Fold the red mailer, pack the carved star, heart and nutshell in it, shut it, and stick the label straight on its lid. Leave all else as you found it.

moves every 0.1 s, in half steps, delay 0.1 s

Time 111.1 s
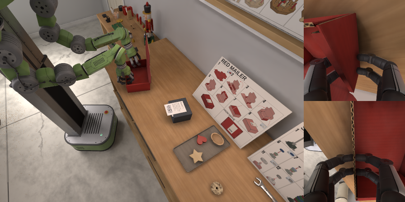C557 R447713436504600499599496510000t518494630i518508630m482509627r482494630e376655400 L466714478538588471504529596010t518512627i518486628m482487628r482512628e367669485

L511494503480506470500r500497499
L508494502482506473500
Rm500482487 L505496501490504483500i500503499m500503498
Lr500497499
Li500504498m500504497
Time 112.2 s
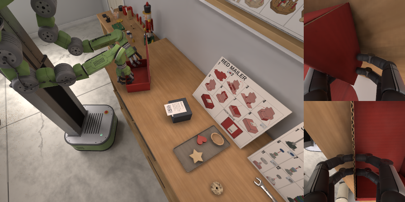C557 R447713436504600499599496509000t518494630i518508630m482508627r482494630e376655400 L469713478555571457518541590010t518511628i518486629m482485630r482511628e360673486

Lr500480487
L500500500
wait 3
L499502498t500491495i500517490m500518489r500485491
L499506498t500493497i500513493m500514492r500488494
L499512498t500495497i500511494m500511493r500491495
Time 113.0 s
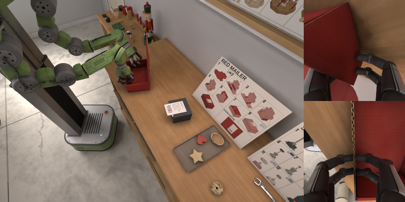C557 R447713436504600499599496509000t518494630i518508630m482508628r482494630e376655400 L469714478555572457518540590009t518511628i518486629m482485630r482511628e360673486

L499516498t500496498i500509495m500510494r500492496
L498522497t500497499i500508496m500508495r500494497
L498532497t500498500i500507497m500508496r500495498
L496540498i500506498m500507497r500496499
L496548498t500499502m500507497
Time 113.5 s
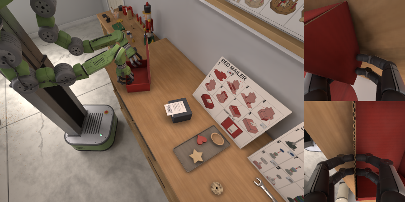C557 R447713436504600500599496509000t518494630i518508630m482509628r482494630e377655400 L470714478555571457517541590010t518510626i518485629m482484630r482510628e361673486

L495548496t500500502m500506497r500498500
Li500507498
Li500506498
hold
Rt500509494i500480486m500486491r500518489 Li500505499m500505498r500499500
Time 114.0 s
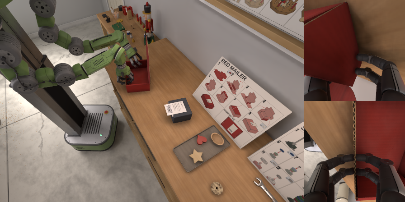C557 R446713436504600500600496509000t518495630i518508630m482509628r482494631e377655400 L470715478554572457516541590012t518511628i518483629m482484630r482509627e362673486

R498510497t500503498i500492496m500495497r500507497 L496542498i500502500m500502500
R498510497499496503500t500499500i500500501m500500501r500500501 L496540498t500501500i500500501m500499500r500501500
R498508497t500498500i500501500m500501500r500499500 L496538498i500499500m500499500
R498506497498496504500t500497500i500501500m500502500r500497500 L496534498t500503499m500498499r500503500
R499506498t500497500i500501500m500502500r500497500 L495524496t500503500i500502499m500498500r500503500
R500504500t500494500i500504499m500506500r500493500 L495512496t500507501i500499499m500494500r500508501
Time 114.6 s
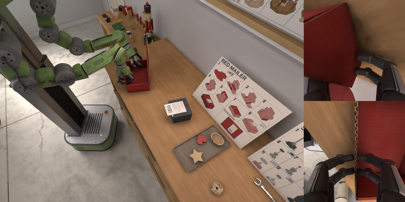C557 R446713436503600499599497511002t518493630i518511631m482511628r482493631e377655400 L470716478553572456516542589020t518512628i518477630m482481630r482510627e362673486

R500500500501498502500t500491500i500508499m500511501r500490500 L496500498t500509502i500497500m500494500r500510502
R497494499i500509499m500509502 L496484498t500508502i500496501m500496500r500510503
R497486499i500504500m500504502 L496456498t500506502i500496501m500499500
R495476499502500496500m500499501 L495428499t500502501i500498501
R495452499501500490500 L493410499504498500500i500501501r500502501
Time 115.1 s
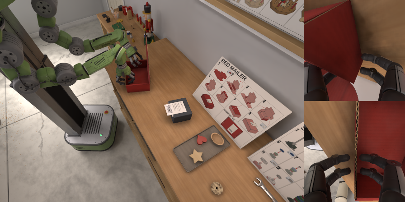C557 R446713436502600499599498512020t518483630i518519630m482520630r482483631e377654400 L470711478554571456517542589034t518523630i518473630m482476630r482522630e361673486

R495430496503500480500i500499500m500498500 L484406500508496507500i500504500
R497418486505500460500 L462426506524488521500
R495418475506498446500 L440454511539478533500i500502500
R496430472504498447500 L438472512539478533500
R497450479504500459500 L453480511531482526500
